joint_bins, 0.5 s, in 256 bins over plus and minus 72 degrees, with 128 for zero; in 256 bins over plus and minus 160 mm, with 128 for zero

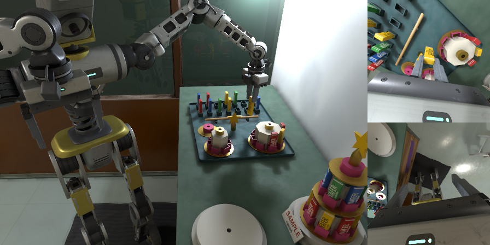R joints 126 32 -96 99 -58 98 -113, 389 -108 1220, 0 0 -100, 0 -100 0, 110. L joints 10 118 -53 83 -52 58 47, 238 646 996, 0 0 -100, 99 -15 0, 25. Torso joints 470. Base. Camera 887 -159 1525, -69 47 -55, 57 82 -2

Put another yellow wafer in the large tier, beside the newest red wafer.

128 128 128 128 128 128 128 255 87 127 185 123 123 138 186 53 128 128 128 128
